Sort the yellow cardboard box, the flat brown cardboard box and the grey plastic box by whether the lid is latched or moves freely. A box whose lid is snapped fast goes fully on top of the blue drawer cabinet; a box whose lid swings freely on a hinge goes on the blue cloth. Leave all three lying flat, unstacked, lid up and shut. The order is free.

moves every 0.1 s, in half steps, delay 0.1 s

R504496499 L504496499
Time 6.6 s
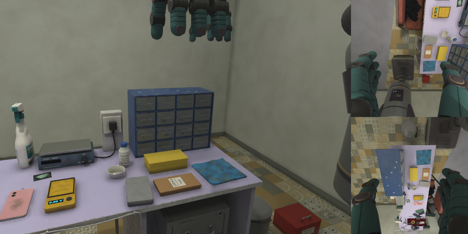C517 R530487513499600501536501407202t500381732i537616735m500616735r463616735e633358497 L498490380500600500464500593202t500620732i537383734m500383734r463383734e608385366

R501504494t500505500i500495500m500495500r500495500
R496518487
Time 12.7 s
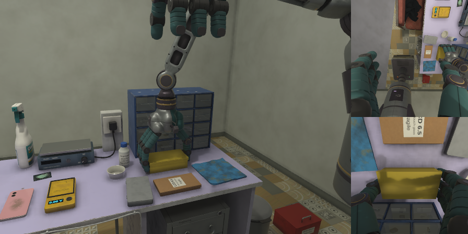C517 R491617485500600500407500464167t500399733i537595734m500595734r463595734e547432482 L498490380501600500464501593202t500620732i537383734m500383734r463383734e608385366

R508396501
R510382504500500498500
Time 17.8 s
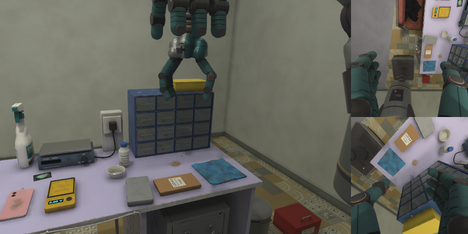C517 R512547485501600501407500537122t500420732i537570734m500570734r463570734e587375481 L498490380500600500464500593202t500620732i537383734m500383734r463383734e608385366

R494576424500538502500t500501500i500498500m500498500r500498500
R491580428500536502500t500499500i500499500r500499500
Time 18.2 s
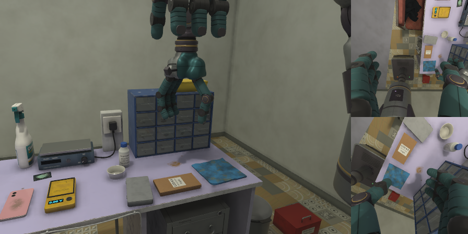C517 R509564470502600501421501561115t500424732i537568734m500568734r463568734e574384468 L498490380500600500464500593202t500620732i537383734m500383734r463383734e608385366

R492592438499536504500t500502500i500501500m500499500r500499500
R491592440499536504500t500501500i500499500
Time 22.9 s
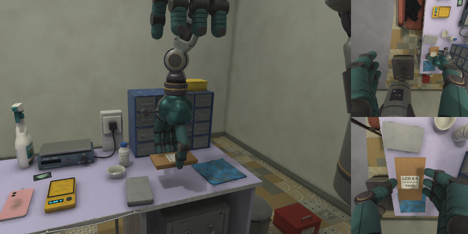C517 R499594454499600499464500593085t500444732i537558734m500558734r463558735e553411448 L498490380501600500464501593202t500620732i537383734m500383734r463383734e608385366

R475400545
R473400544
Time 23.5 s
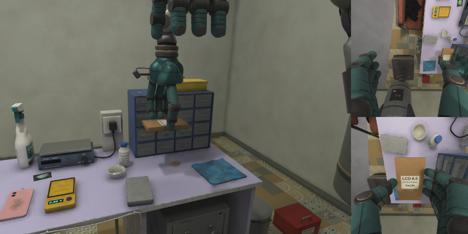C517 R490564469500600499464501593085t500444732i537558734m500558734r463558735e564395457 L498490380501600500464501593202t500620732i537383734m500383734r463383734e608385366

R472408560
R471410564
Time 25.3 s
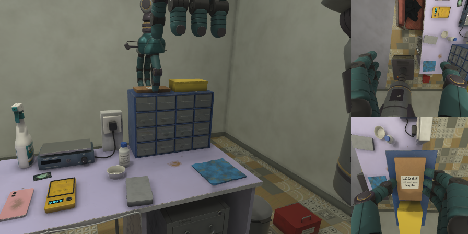C517 R473544528500600499464501593085t500444732i537558734m500558734r463558735e562404486 L498490380501600500464500593202t500620732i537383734m500383734r463383734e609385366

hold
hold
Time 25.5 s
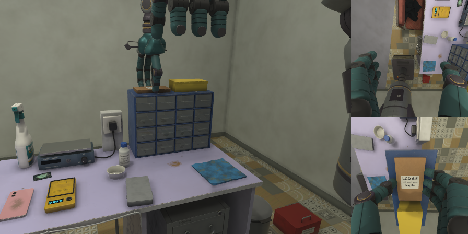C517 R473544528500600499464500593085t500444732i537558734m500558734r463557735e562403486 L498490380501600500464500593202t500620732i537383734m500383734r463383734e609385366

hold
Rt500509499i500496500m500495500r500496500
R502494498t500503500i500499500m500498500r500499500
Rt500499500i500501500m500501500r500501500
R502492498
Rt500499500i500501500m500501500r500501500
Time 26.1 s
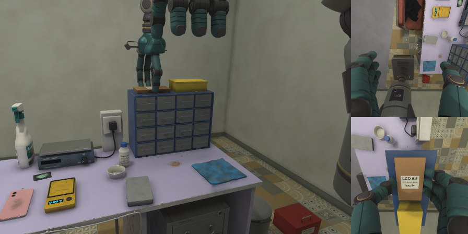C517 R473544528500600500464500593088t500443732i537559735m500559735r463559735e562403485 L498490380501600500464501593202t500620732i537383734m500383734r463383734e608385366

R502488498
R505476497t500497500i500504500m500504500r500504500
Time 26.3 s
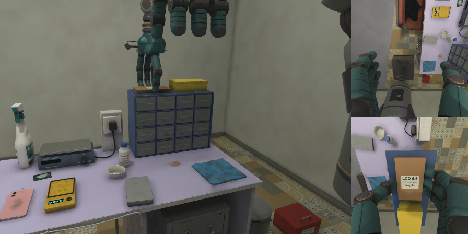C517 R473543528500600499464500593089t500442732i537559735m500559735r463559735e562403485 L498490380501600500464501593202t500620732i537383734m500383734r463383734e608385366

R504462490500498500500t500494500i500503500m500503500r500503500
R506448461500492500500t500490500i500508500m500508500r500508500
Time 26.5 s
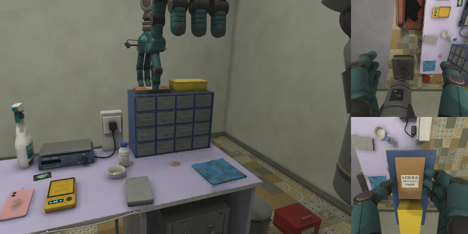C517 R473541528500600500464500593091t500441732i537561735m500561735r463561735e563402485 L498490380501600500464501593202t500620732i537383734m500383734r463383734e608385366

R508444428500486500500i500505500m500505500r500504500 L504496499
R508456400502478500500i500502500m500502500
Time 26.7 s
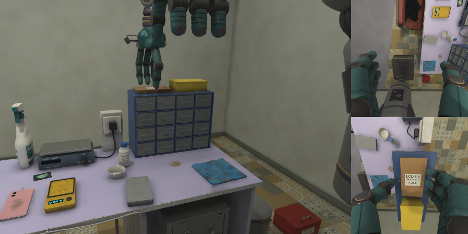C517 R473536523499600499460501592100t500436732i537565735m500564735r463564735e565399484 L498490380501600500464501593202t500620732i537383734m500383734r463383734e609385365

R508476388502470498500
R509496382500466498500
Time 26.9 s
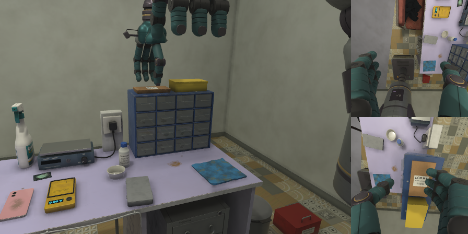C517 R474532513498600500452499588105t500433732i537566735m500566735r463565735e568394480 L498490380501600500464501593202t500620732i537383734m500383734r463383734e608385366

R509510384499466496500
R508524390498464498500
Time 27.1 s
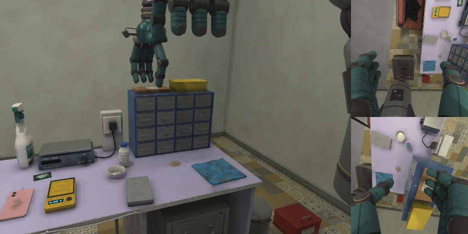C517 R474533501499600500442499581105t500432732i537565735m500565735r463565735e569391476 L498490380501600500464501593202t500620732i537383734m500383734r463383734e608385366

R505536391498462498500
R504550397498462500500
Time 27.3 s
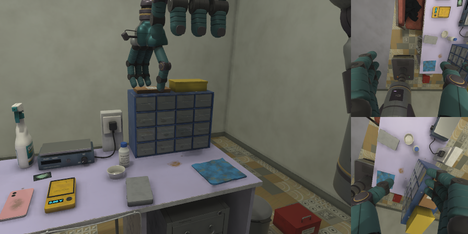C517 R474536489500600500431500572105t500432732i537565735m500565735r463565735e569390472 L498490380501600500464501593202t500620732i537383734m500383734r463383734e608385366

R501560405500462500500
R500568415500462500500
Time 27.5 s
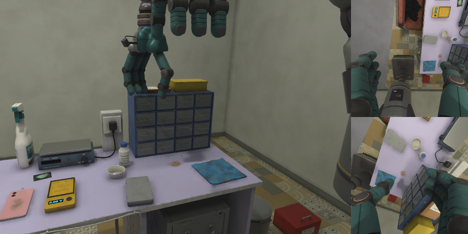C517 R474542479500600500421500562105t500432732i537565735m500565735r463565735e567391468 L498490380501600500464501593202t500620732i537383734m500383734r463383734e608385366

R501576419498462500500
R500580425498462502500
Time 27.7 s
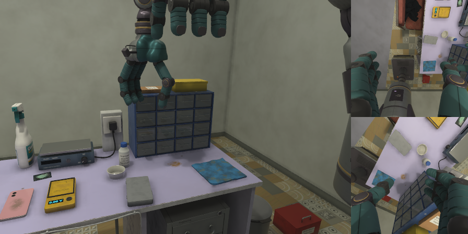C517 R474550470501600501413500550105t500432732i537565735m500565735r463565735e564395465 L498490380500600500464500593202t500620732i537383734m500383734r463383734e608385366

R499584429498462502500
R499586433498462502500
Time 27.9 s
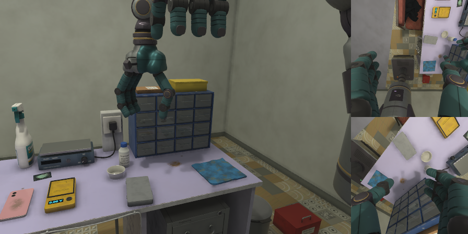C517 R473559462501600501407501537105t500432732i537565735m500565735r463565735e561400462 L498490380500600500464500593202t500620732i537383734m500383734r463383734e609385366

R496590437498464502500
R496592439499464504500
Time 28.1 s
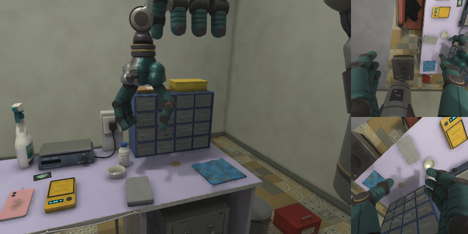C517 R473569455502600500403502523105t500432732i537565735m500565735r463565735e556405459 L498490380500600500464500593202t500620732i537383734m500383734r463383734e609385366

R496592439499464504500
R496594439497466504500
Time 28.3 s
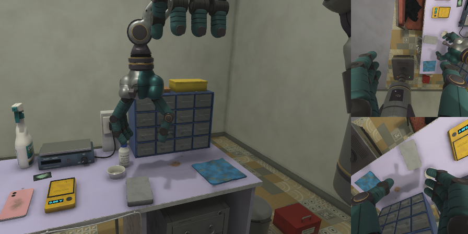C517 R472579449502600501401502510105t500432732i537565735m500565735r463565735e552413456 L498490380500600500464500593202t500620732i537383734m500383734r463383734e609385366

R495594442497468504500
R496596449499470506500
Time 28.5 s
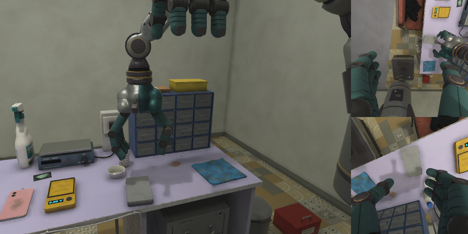C517 R471589442502600501400502497105t500432732i537565735m500565735r463565735e549420454 L498490380500600500464500593202t500620732i537383734m500383734r463383734e609385366

R497592455499472506500
R500580464497478504500
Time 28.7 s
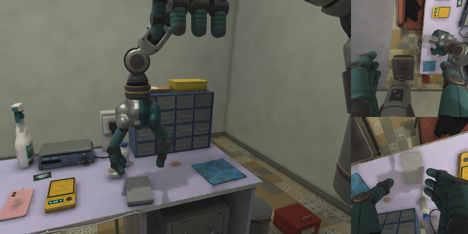C517 R471600437502600501401502486105t500432732i537565735m500565735r463565735e545429451 L498490380500600500464500593202t500620732i537383734m500383734r463383734e609385366

R500566478497486504500
R499544492
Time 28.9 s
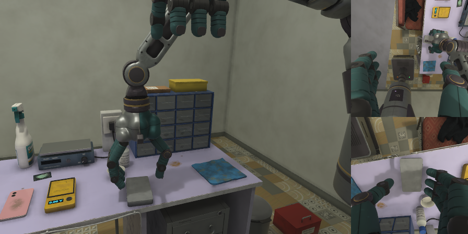C517 R470608433502600501402502478105t500432732i537565735m500565735r463565735e543437449 L498490380500600500464500593202t500620732i537383734m500383734r463383734e609385366

R502526498
R500506500
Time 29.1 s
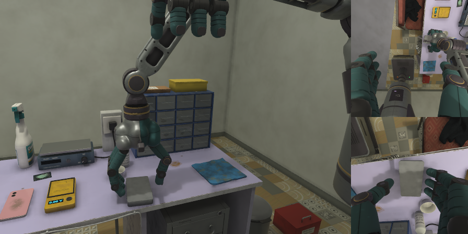C517 R470613433502600501403502477105t500432732i537565735m500565735r463565735e542442448 L498490380500600500464500593202t500620732i537383734m500383734r463383734e609385366

R502498500
hold
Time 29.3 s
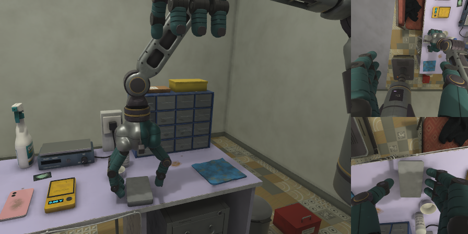C517 R470614433501600500403501477105t500432732i537565735m500565735r463565735e542442448 L498490380501600500464501593202t500620732i537383734m500383734r463383734e609385366

hold
R497500506
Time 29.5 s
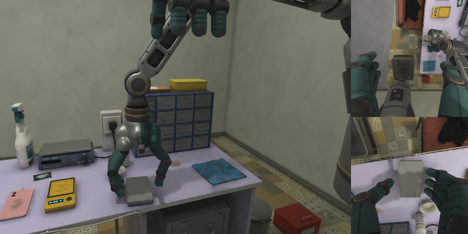C517 R470614433500600500403500477105t500432732i537565735m500565735r463565735e542442448 L498490380501600500464501593202t500620732i537383734m500383734r463383734e609385366

R494504509
R494512509500500502500
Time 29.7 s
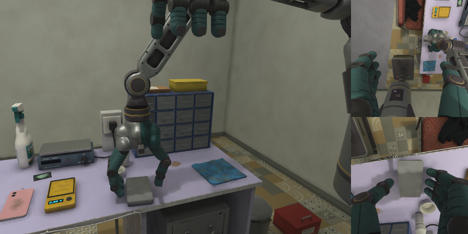C517 R469614434500600500403500477105t500432732i537565735m500565735r463565735e542442449 L498490380501600500464500593202t500620732i537383734m500383734r463383734e608385366

R497518504t500503500i500497500m500497500r500497500
R502516502t500508500i500492500m500492500r500492500
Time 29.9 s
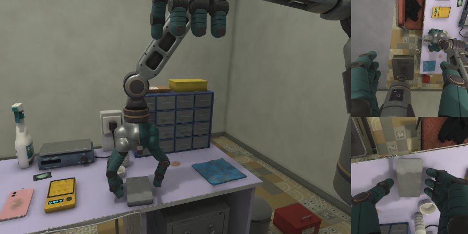C517 R469616434500600500403500477105t500432732i537565735m500565735r463565735e541444449 L498490380501600500464501593202t500620732i537383734m500383734r463383734e608385366

R502508500t500512500i500488500m500488500r500488500
Rt500512500i500488500m500488500r500488500
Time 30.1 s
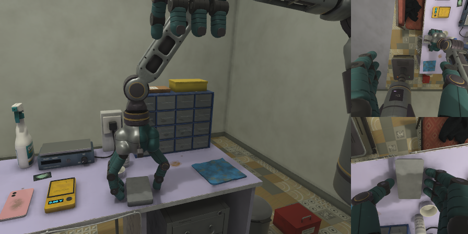C517 R469618435500600500403500477096t500436732i537561735m500560735r463561735e541446449 L498490380501600500464501593202t500620732i537383734m500383734r463383734e609385366

Rt500512500i500488500m500488500r500488500
Rt500501500i500499500m500499500r500499500
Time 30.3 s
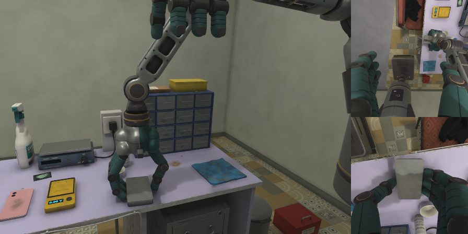C517 R469619435500600500403500477082t500443732i537553735m500553735r463553735e541447449 L498490380501600500464501593202t500620732i537383734m500383734r463383734e609385366

Rt500505499i500500499m500499500r500500499
Rt500509498i500498499m500498499r500498499
Rt500511498i500496499m500496499r500496499
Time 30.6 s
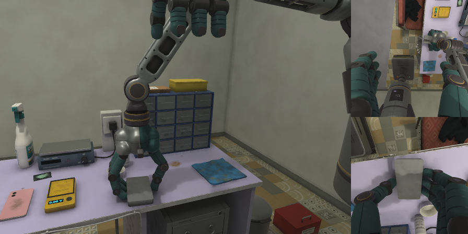C517 R469619435500600500403500477082t500443732i537553735m500553735r463553735e541446449 L498490380501600500464501593202t500620732i537383734m500383734r463383734e609385366

Rt500512498i500494499m500494499r500493499
R504480501i500493499m500493499
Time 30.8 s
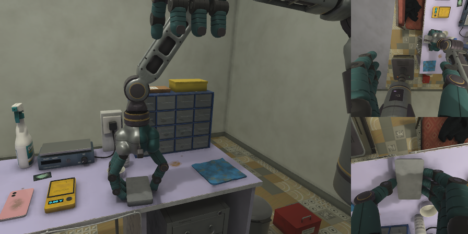C517 R468619435500600500403500477081t500444732i537553734m500553735r463553734e541446449 L498490380501600500464501593202t500620732i537383734m500383734r463383734e608385366

R512464504
R534446516
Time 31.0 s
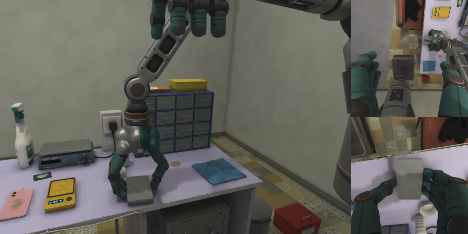C517 R469617435499600500403499477080t500445732i537553734m500553735r463553734e541446449 L498490380501600500464501593202t500620732i537383734m500383734r463383734e609385366

R564440529500498500500
R585446540500494500500
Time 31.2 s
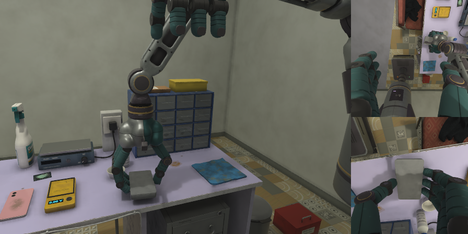C517 R473612437499600500403499477080t500445732i537553734m500553735r463553734e542439451 L498490380501600500464501593202t500620732i537383734m500383734r463383734e608385366

R598458548500492498500
R605474553503492496500
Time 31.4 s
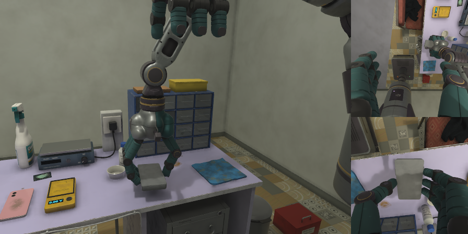C517 R482606441497600499403497475080t500445732i537553734m500553735r463553734e545429453 L498490380501600500464501593202t500620732i537383734m500383734r463383734e608385366

R605482553501492494500
R607488552501492494500
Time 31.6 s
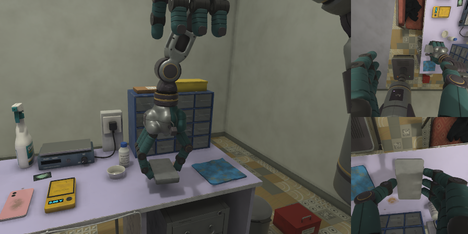C517 R493604447497600500404497472080t500445732i537553734m500553735r463553734e548421457 L498490380501600500464501593202t500620732i537383734m500383734r463383734e608385366

R605490553501492494500
R607494552501492494500
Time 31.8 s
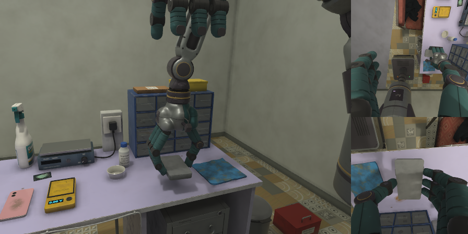C517 R504603452497600499405497469080t500445732i537553734m500553735r463553734e551416460 L498490380501600500464501593202t500620732i537383734m500383734r463383734e608385366

R605496553503492494500
R607502554503492494500
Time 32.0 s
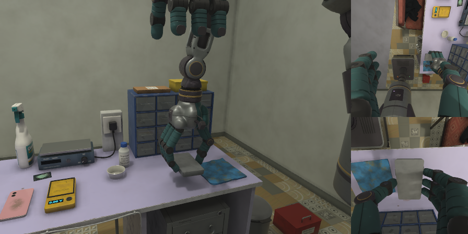C517 R514603458498600499406497466080t500445732i537553734m500553735r463553734e553412464 L498490380501600500464501593202t500620732i537383734m500383734r463383734e608385366

R605506551501492496500
R603512553501492496500
